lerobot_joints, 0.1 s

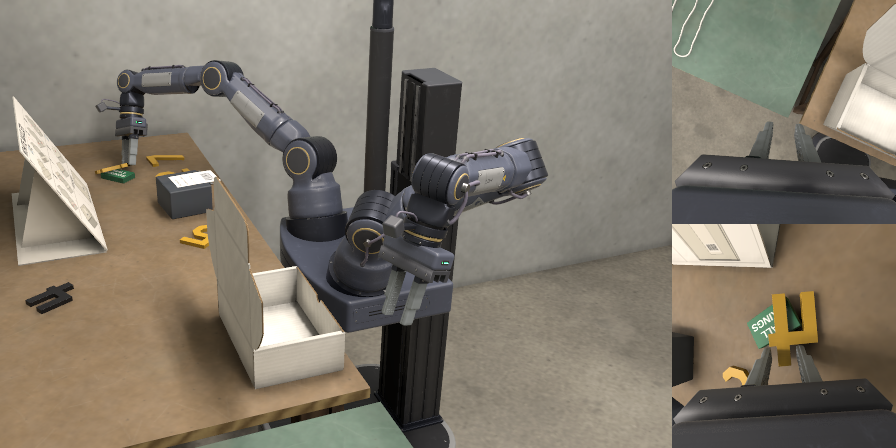R joints 51 47 2 39 9 91 -65, 463 -598 32, 19 41 -89, 29 -89 -34, 35. L joints -37 -43 -55 90 -52 84 -12, 205 603 181, 32 12 -94, 34 -94 0, 30. Torso joints 403. Base. Camera 708 1549 844, -34 -83 -43, -93 37 2
{"right_j1.pos": 50.5, "right_j2.pos": 46.7, "right_j3.pos": 2.5, "right_j4.pos": 38.5, "right_j5.pos": 9.4, "right_j6.pos": 90.8, "right_j7.pos": -65.4, "right_grip.pos": 32, "left_j1.pos": -37.1, "left_j2.pos": -43.0, "left_j3.pos": -55.2, "left_j4.pos": 89.8, "left_j5.pos": -52.0, "left_j6.pos": 83.8, "left_j7.pos": -11.8, "left_grip.pos": 28, "t1.pos": 402.7, "forward.pos": 0.0, "left.pos": 0.0, "turn_left.pos": 0.0}

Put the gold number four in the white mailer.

{"right_j1.pos": 50.5, "right_j2.pos": 46.6, "right_j3.pos": 2.5, "right_j4.pos": 38.6, "right_j5.pos": 9.5, "right_j6.pos": 90.7, "right_j7.pos": -65.2, "right_grip.pos": 0, "left_j1.pos": -37.1, "left_j2.pos": -43.0, "left_j3.pos": -55.2, "left_j4.pos": 89.8, "left_j5.pos": -52.0, "left_j6.pos": 83.8, "left_j7.pos": -11.8, "left_grip.pos": 28, "t1.pos": 402.7, "forward.pos": -0.2, "left.pos": 0.1, "turn_left.pos": 0.0}
